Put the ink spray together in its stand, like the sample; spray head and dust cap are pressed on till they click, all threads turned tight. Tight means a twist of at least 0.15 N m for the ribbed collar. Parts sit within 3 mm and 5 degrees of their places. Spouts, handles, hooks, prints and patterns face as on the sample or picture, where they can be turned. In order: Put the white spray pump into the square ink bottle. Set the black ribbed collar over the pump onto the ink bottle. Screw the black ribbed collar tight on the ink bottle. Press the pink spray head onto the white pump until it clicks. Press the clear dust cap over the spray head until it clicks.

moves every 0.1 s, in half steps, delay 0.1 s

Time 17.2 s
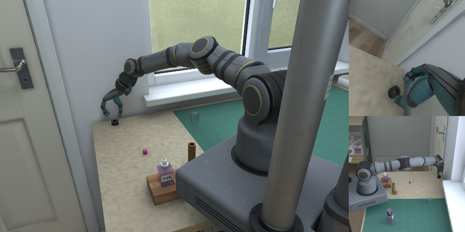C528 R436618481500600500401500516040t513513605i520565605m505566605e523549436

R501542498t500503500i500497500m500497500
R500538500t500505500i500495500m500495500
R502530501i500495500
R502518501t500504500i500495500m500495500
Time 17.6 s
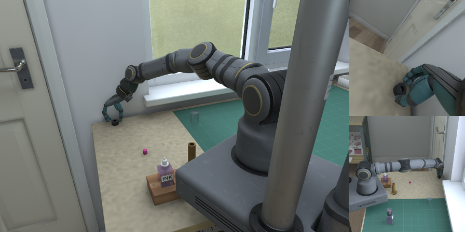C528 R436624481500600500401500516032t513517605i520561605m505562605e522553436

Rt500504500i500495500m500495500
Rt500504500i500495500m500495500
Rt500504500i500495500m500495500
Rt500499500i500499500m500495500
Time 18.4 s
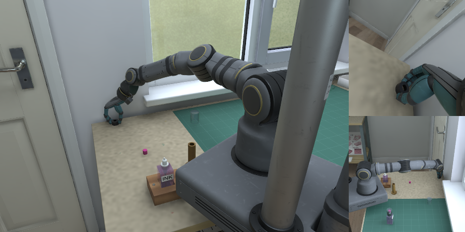C528 R436625481500600500401500516022t512521604i520556605m505555605e522554436

Rt502518495i499491497m500492497
R501490498i498490497
R502474497t502518495
R515452483500504500500t502519494
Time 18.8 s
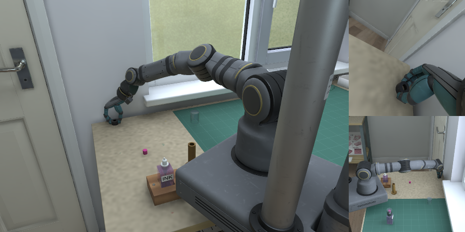C528 R436623481500600500401500517021t512521604i520555605m505555605e522553436

R536432462500510500500m500491497
R557422440500516500500t503520494
R573420424500520500500t503522493i498488497m499490496e583358484
R581424416498524499500t503524491i498487496m499489495e581364467
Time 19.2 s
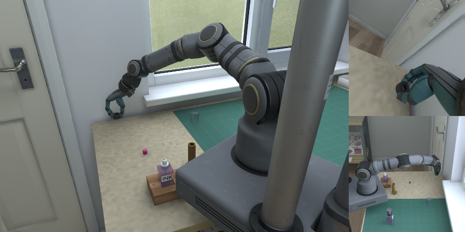C528 R443612473500600501403499524021t513522604i520555605m505555605e532533436

R582424411498526499500t503524492e572370449
R581426410498528499500
R578424411498528499500
R579424412498528499500
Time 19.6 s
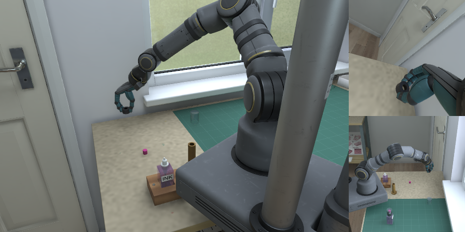C528 R456600459500600501408499538021t513522604i520555605m505555605e543511425

R579424412498530499500
R572434422498526499500
R559448437498520499500
R545458451498514499500
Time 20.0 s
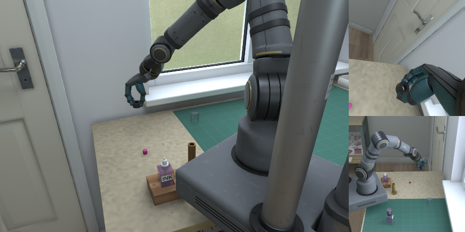C528 R469588446499600500415499552021t513522604i520555605m505555605e549496404

R537464460500512500500
R534466463500510500500
R534470463498508499500
R533472465498508499500
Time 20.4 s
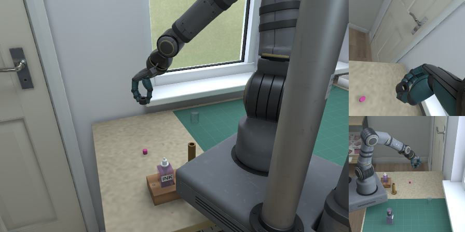C528 R475582439499600501418499557021t513522604i520555605m505555605e553492392

R532472466498506499500e556500474
R531468468500506500500e566504484
R530468470500506500500e567508490
R526472474
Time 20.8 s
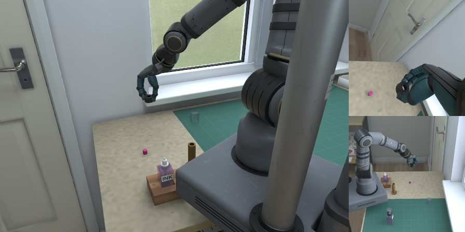C528 R481577433500600500421500561021t513522604i520555605m505555605e563492388

R519480481
R511488488
R506494495
hold
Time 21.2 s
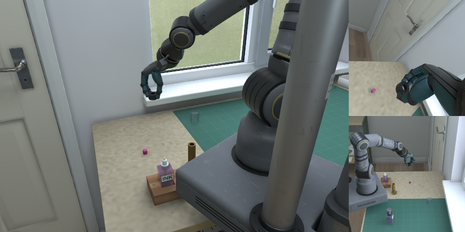C528 R483575430500600500421500561021t513522604i520555605m505555605e568493387

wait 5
R499500502
R498500503
hold
hold
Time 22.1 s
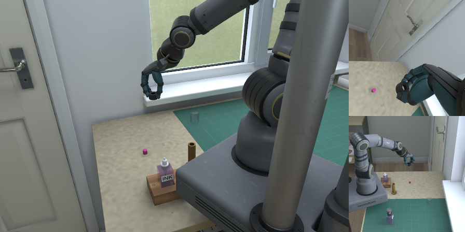C528 R483575430500600500421500561021t513522604i520555605m505555605e568493387

hold
B499500499
B491501490
B478503474
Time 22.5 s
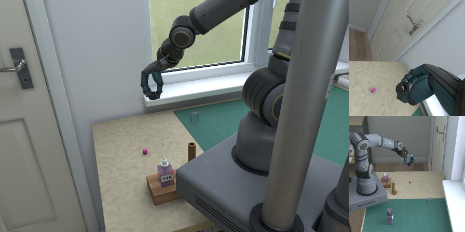C528 R485576431500600500422500563021t513522604i520555605m505555605e569493386

B464505458
B453507445
B445509435
R501500498 B442510431
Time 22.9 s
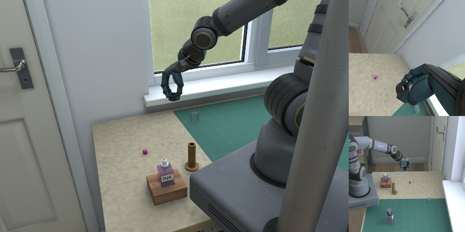C528 R505575426500600500432500573021t513522604i520555605m505555605e582493369

B443510432
B449508439
B458506449
B470504463
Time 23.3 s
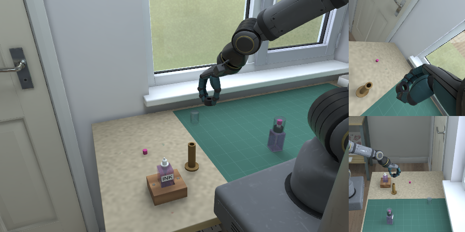C528 R528575416500600500446500584021t513522604i520555605m505555605e594493346

B484503480
hold
hold
hold
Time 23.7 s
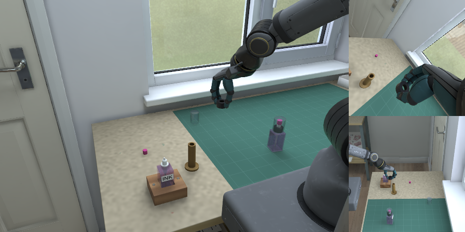C528 R532576414500600500449500586021t513522604i520555605m505555605e595493342

hold
hold
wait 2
R502506501
R502518501e500518500
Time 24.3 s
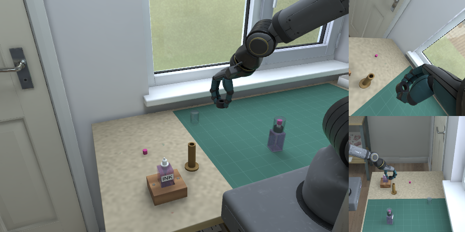C528 R532576414500600500449500586021t513522604i520555605m505555605e595493342

R502538501e497536500
R499554502e497550500
R499562502e493554502
R499562502e494554501
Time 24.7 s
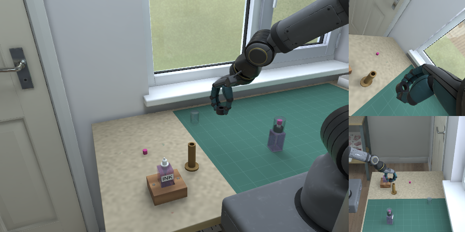C528 R532585414500600500449500586021t513522604i520555605m505555605e594499342

R502554501e501556498
R502538501e510554497
Re511536498
Rt504524491i498486495m500490496
